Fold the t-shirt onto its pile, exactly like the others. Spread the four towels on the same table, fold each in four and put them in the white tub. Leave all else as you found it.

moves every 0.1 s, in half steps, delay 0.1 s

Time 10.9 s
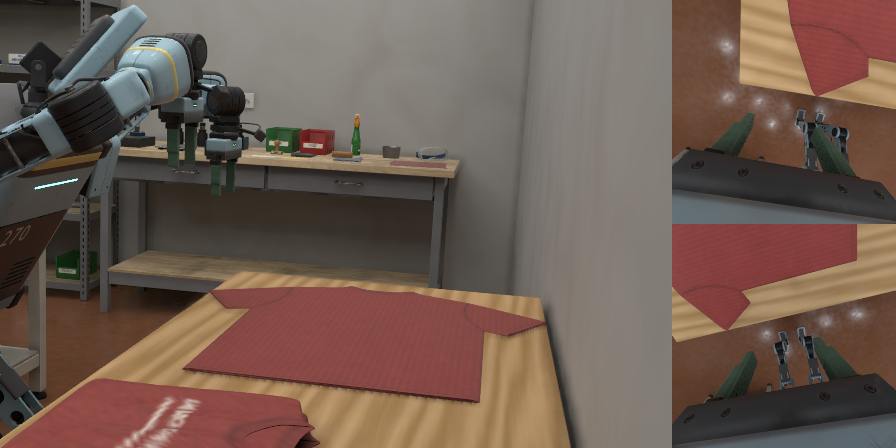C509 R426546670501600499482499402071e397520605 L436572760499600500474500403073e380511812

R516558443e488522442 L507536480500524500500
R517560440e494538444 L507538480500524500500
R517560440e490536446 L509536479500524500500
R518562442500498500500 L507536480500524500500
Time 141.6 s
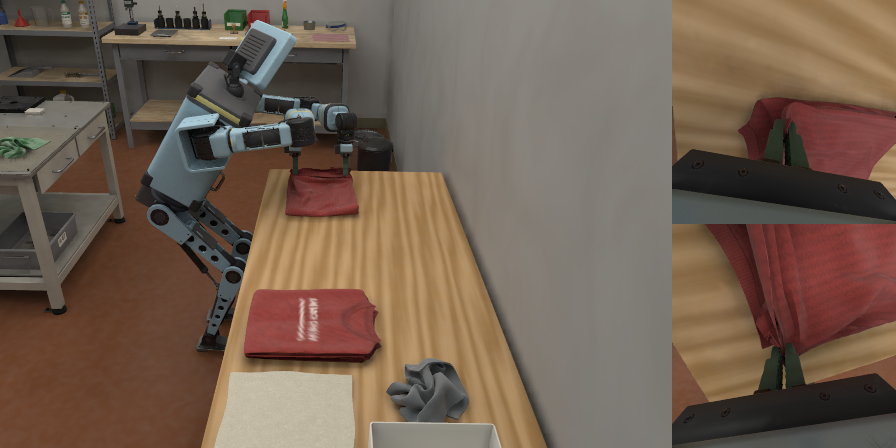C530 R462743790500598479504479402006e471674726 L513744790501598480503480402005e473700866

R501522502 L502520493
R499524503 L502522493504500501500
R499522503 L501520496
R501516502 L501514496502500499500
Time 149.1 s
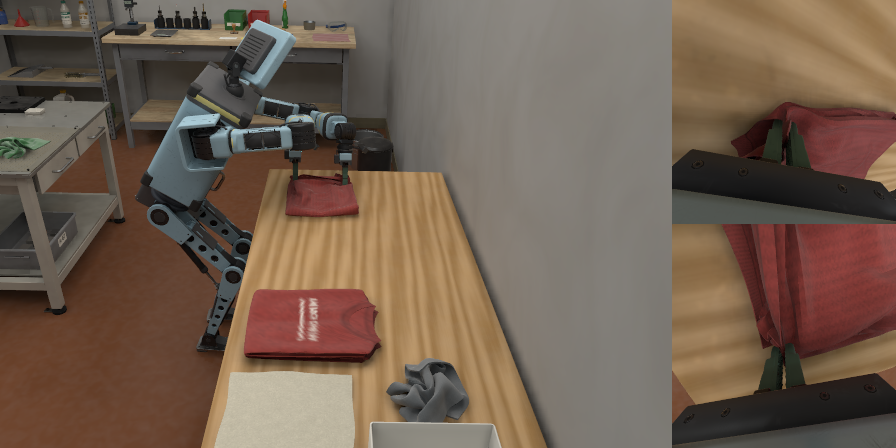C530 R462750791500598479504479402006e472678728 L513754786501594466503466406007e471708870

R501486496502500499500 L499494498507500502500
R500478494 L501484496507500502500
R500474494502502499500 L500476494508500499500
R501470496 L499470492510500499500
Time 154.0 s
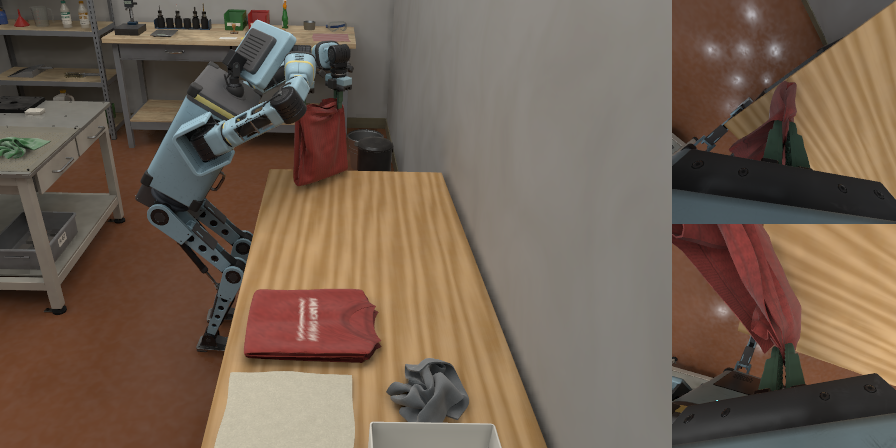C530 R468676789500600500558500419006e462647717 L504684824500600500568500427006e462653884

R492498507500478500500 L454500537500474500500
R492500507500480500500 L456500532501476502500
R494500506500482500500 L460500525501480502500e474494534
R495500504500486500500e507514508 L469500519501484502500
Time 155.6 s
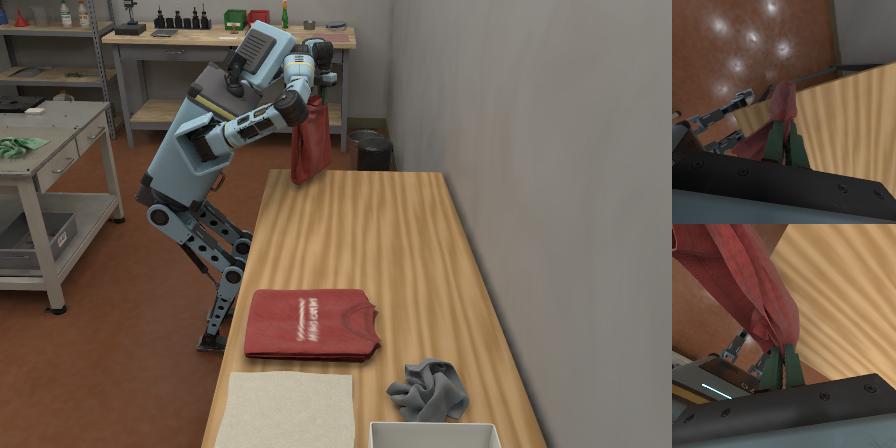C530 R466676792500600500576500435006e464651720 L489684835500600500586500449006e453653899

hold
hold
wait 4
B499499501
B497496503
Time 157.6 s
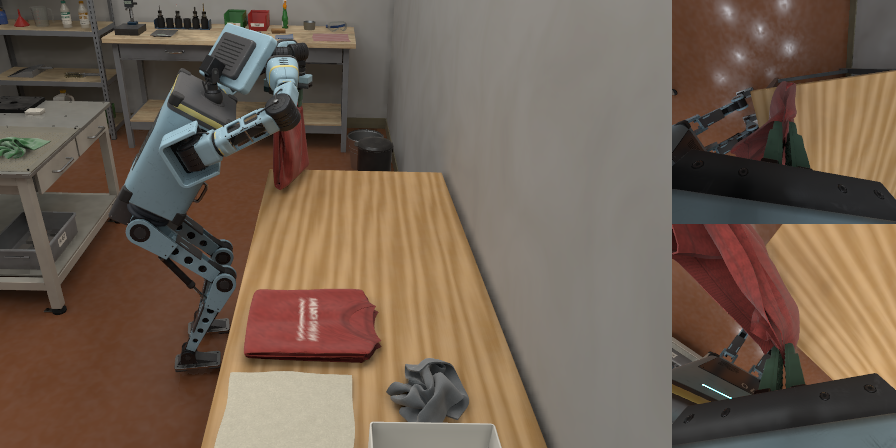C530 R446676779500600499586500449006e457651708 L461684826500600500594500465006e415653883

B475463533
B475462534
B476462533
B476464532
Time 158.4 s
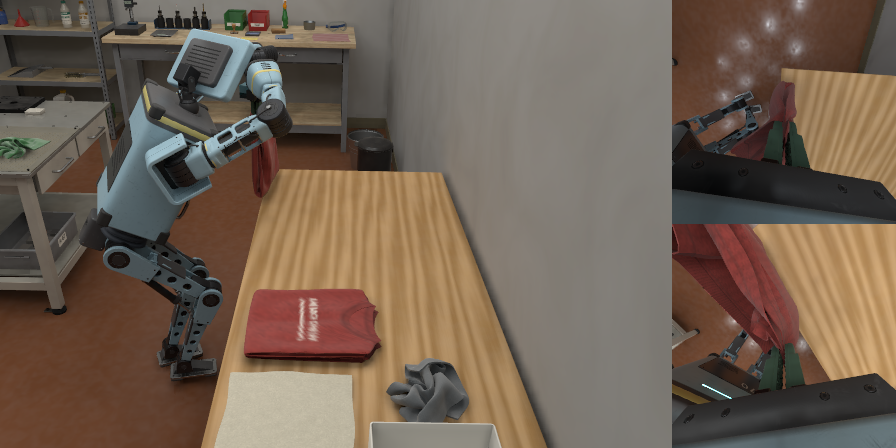C530 R427676761500600499594500467006e452651694 L433684810500600500599500484006e376653856

B483475522
B486479519
B488482516
B490486513
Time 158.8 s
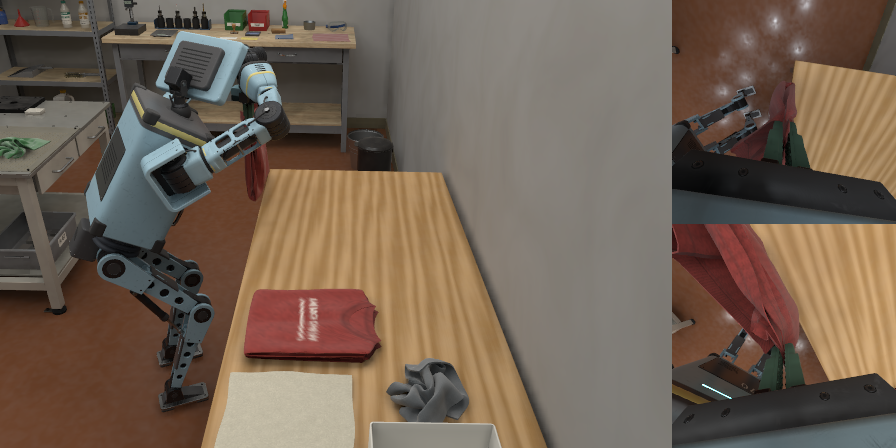C530 R422676753500600500597500474006e451651688 L424683802500600500600500491006e364653845

B493490509
B496494505
hold
B499499500
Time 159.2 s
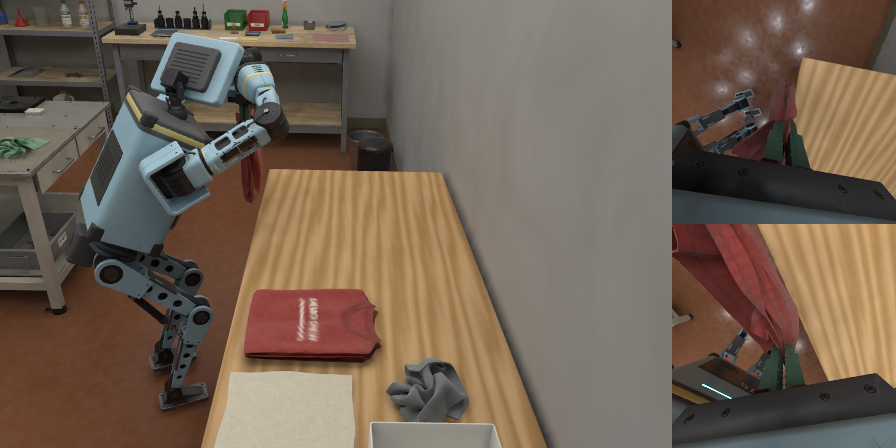C530 R419676750500600500597500477006e450651686 L420683799500600500600500494006e359653840

B499498500
B498495500
B497493500
B496492500
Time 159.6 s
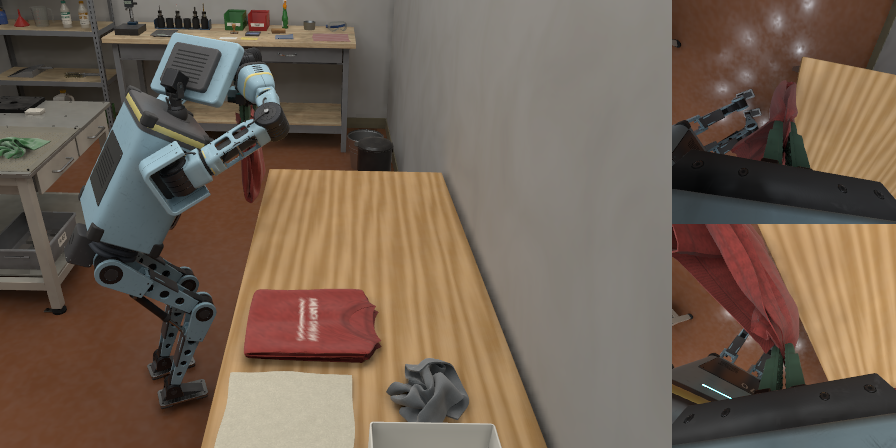C530 R420676749500600499597500477006e450651685 L420684798500600500600500494006e359653839

B495490500
B494488501
B494486501
B493485500
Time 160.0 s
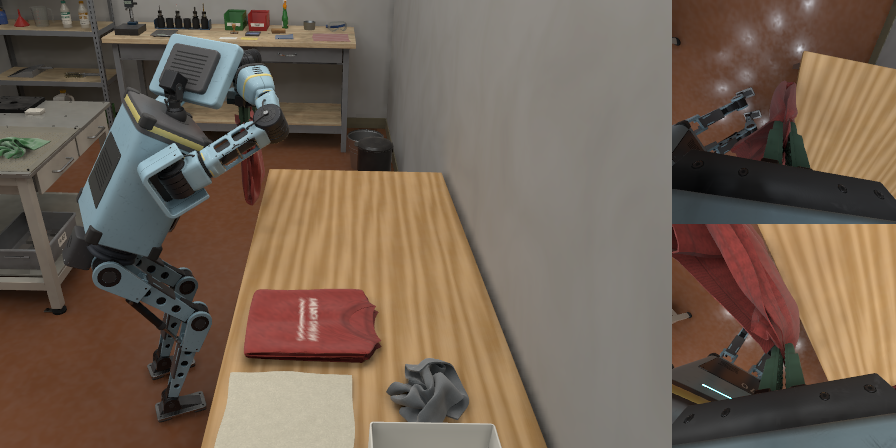C530 R420676744500600499597500477006e450651680 L420684794500600500600500494006e359653834

B492483500
B492482500
B491480500
B490478500
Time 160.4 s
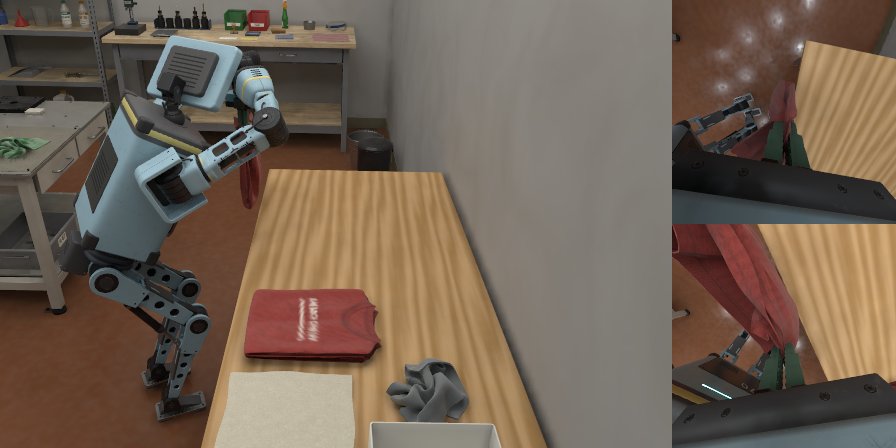C530 R420676736500600499597500477006e451651672 L420684785500600500600500494006e359653826

B490477500
B489476500
B488475501
B488473501
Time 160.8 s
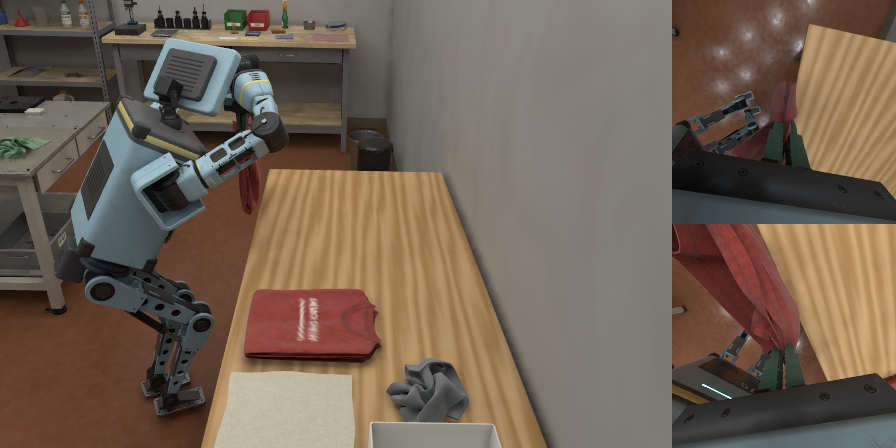C530 R420676725500600499597500477006e451651661 L421684774500600500600500494006e359653815

B487471500
B486470500
B486469500
B486468500
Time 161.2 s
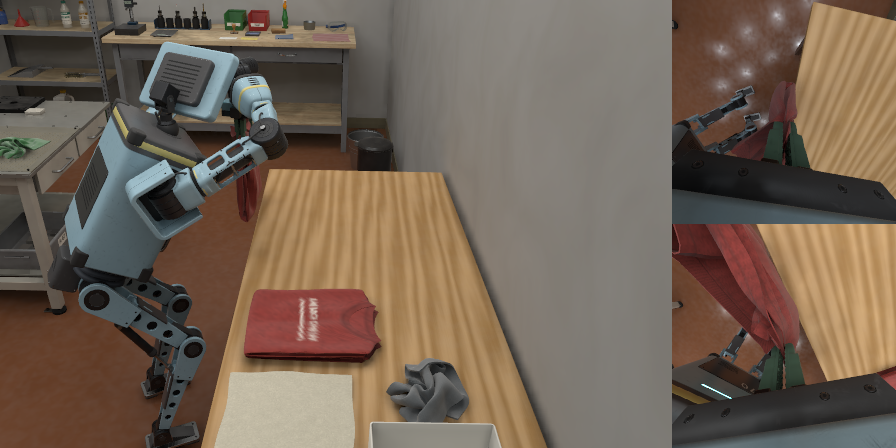C530 R421676711500600499597500477006e451651647 L421684760500600500600500494006e359653801

B485467500
B484467501
B484465501
B484464500
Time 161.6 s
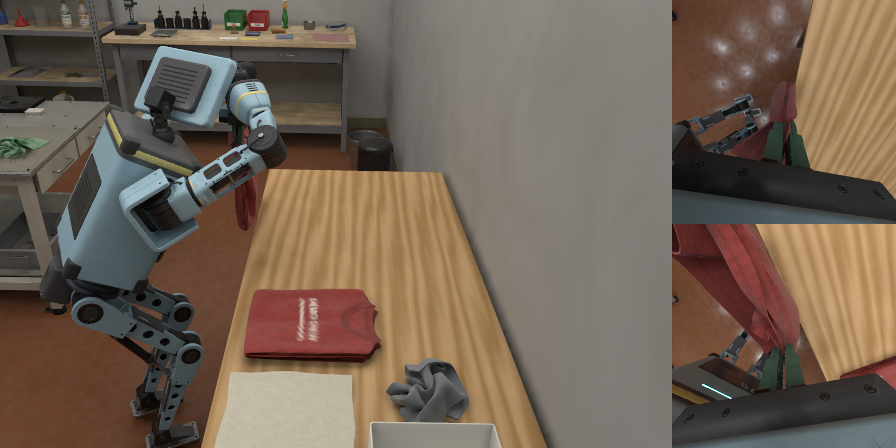C530 R421676695500600499597500477006e452651631 L421684744500600500600500494006e360653785

B483463500
B483463500
B483462501
B483462501
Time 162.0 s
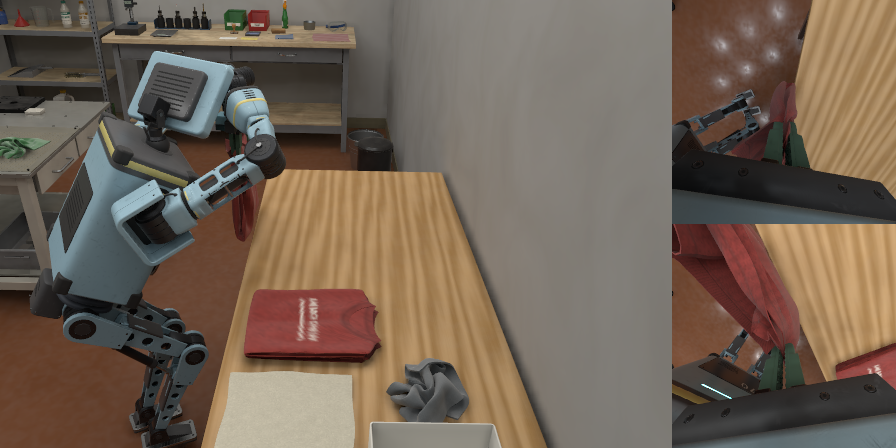C530 R421676677500600499597500477006e452651613 L422684726500600500600500494006e360653767

B482461500
B482461500
B482460500
B482460501
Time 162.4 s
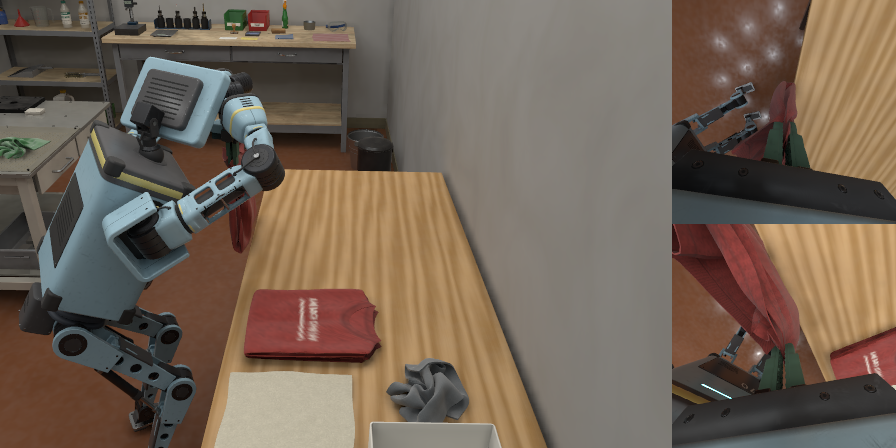C530 R422676658500600499597500477006e453651594 L422684708500600500600500495006e361653748

B482460501
B481460500
B481460500
B482460500
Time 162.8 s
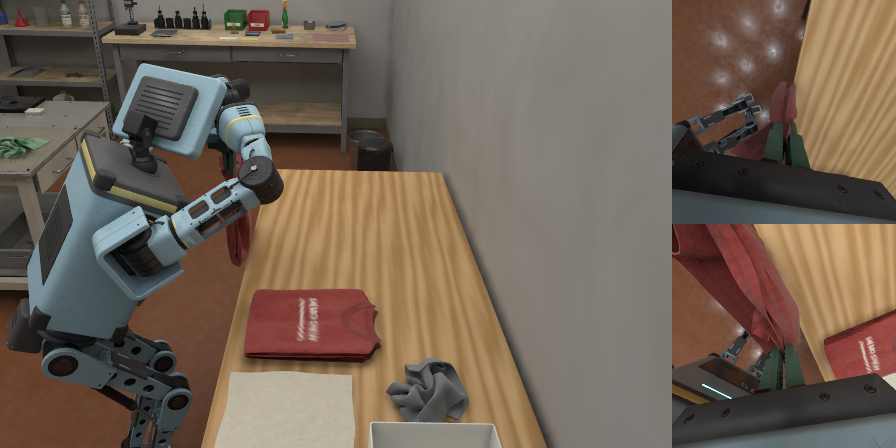C530 R422676639500600499597500478006e453651575 L423684688500600500600500495006e361653728

B482460501
B482460501
B482461500
B482462500
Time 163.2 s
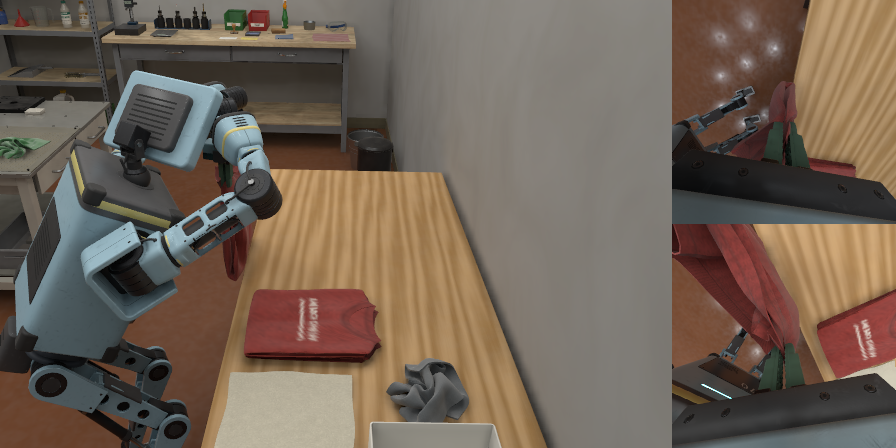C530 R423676619500600499597500478006e454651555 L423684669500600500600500495006e361653709

B483462500
B483462501
B483463501
B483464500
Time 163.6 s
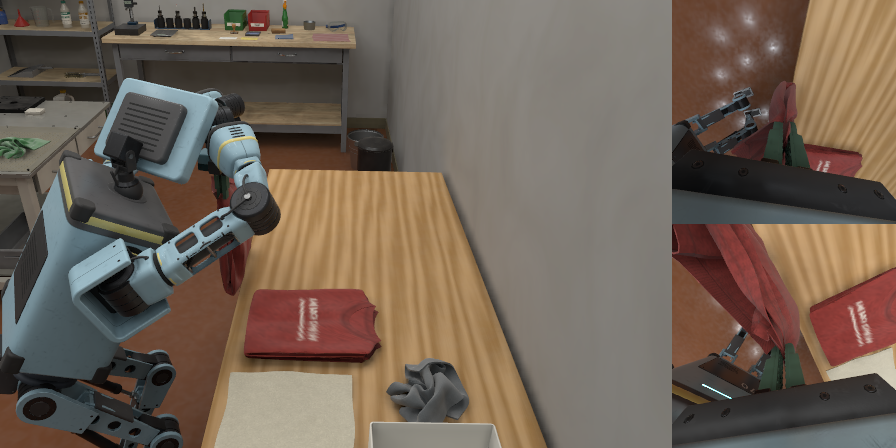C530 R423676601500600499598500478006e455651537 L423684650500600500600500495006e362653690

B484465500
B485465500
B485466500
B485467500
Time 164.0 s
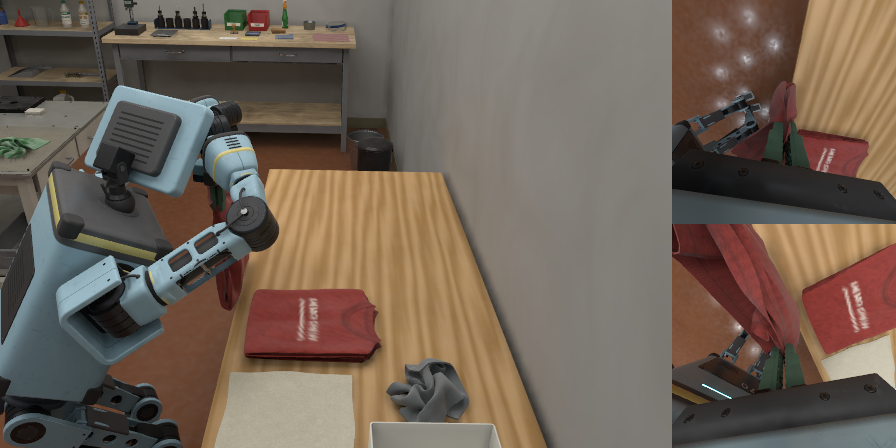C530 R424676583500600499598500478006e455651520 L424684633500600500600500495006e362653673

B485469501
B486470501
B487471500
B487472500
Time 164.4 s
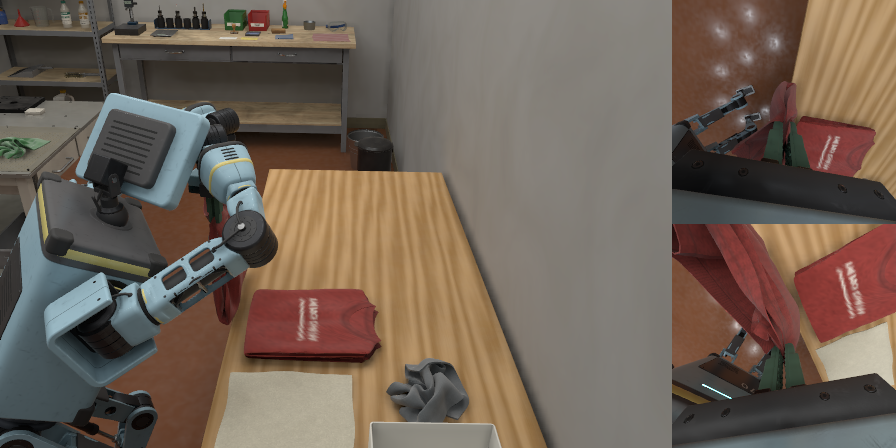C530 R424676568500600499598500478006e456651504 L424684617500600500600500495006e363653657

L501500502500498500490 B488473500
B489475500
L500500500500500500500 B489476500
B489478501
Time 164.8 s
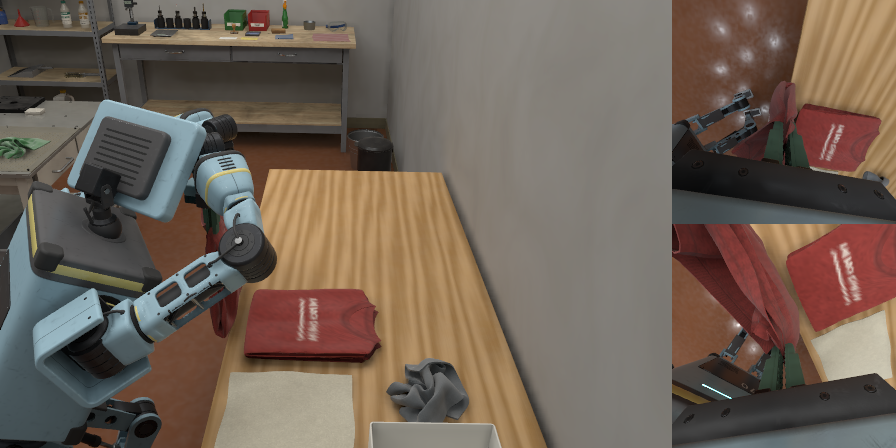C530 R425676555500600500598500478006e456651491 L425683604500600500600500496005e363653644

B490479501
B491481500
B492482500
R501500502 L501500502 B493484500
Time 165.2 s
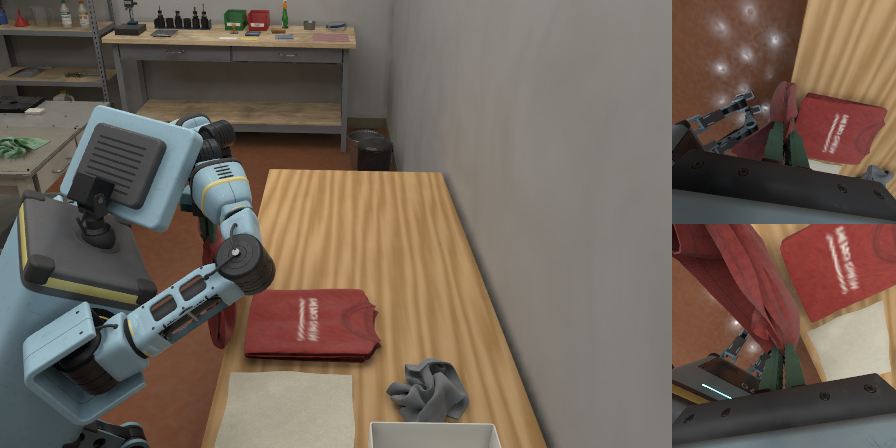C530 R425676544500600500598500478006e457651481 L425684594500600500600500495005e363653634

B494486500
B495488500
B495489500
B495490500
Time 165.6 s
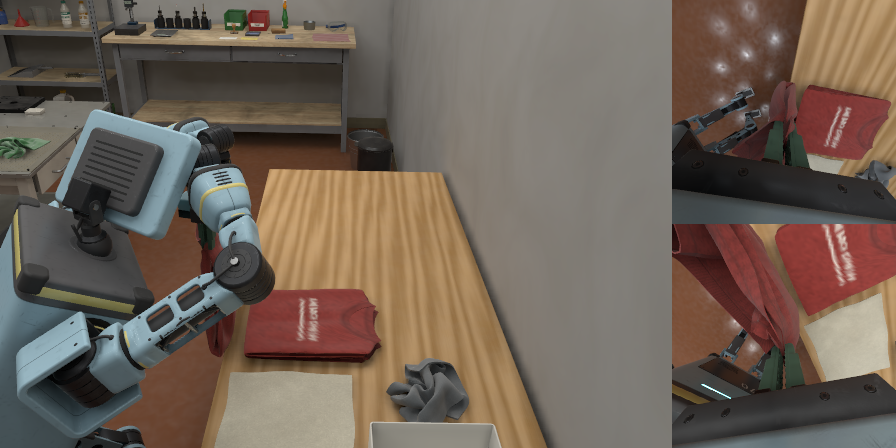C530 R426676538500600500598500478006e457651474 L425684587500600500600500496005e364653627

B496492500
B498495500
B499497500
B499498500
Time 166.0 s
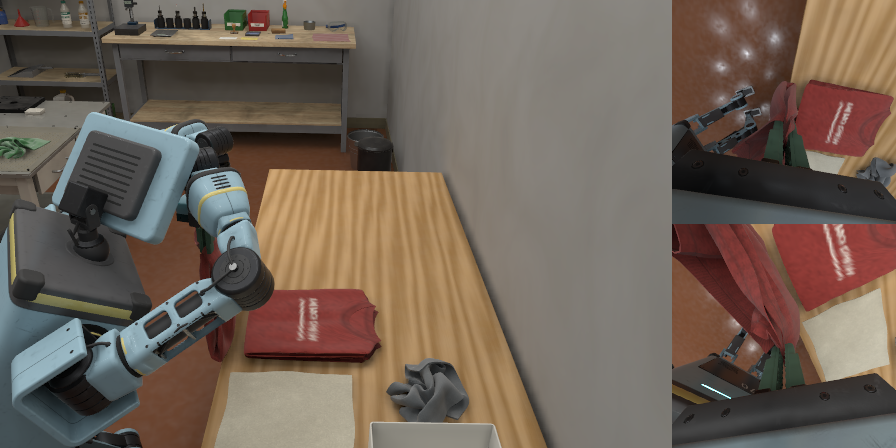C530 R426676533500600500598500478006e457651470 L425683583500600500600500496005e364653623

hold
hold
hold
hold
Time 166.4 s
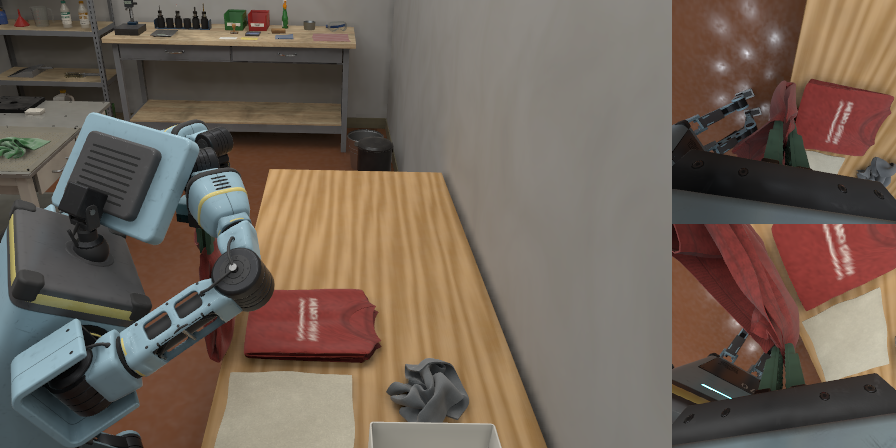C530 R426676533500600500598500478006e457651469 L425684582500600500600500496005e364653622

hold
hold
hold
hold
